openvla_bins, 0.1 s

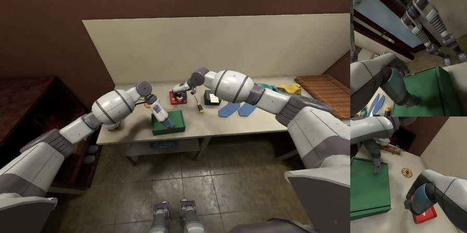R 30 -110 840, 2 61 79, -90 -34 28, 0, tips 23 47 150, 25 69 151, 9 54 87. L -55 34 759, 32 42 85, -56 -64 52, 81, tips 24 -7 153, 30 -108 155, 6 -109 154. Base. Camera 733, 0 -59 -81

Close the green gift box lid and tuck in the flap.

134 128 128 132 136 133 31 128 127 128 128 129 128 128 128 129 128 127 125 125 126 126 175 128 128 128 128 128 128 128 128 128 128 128 128
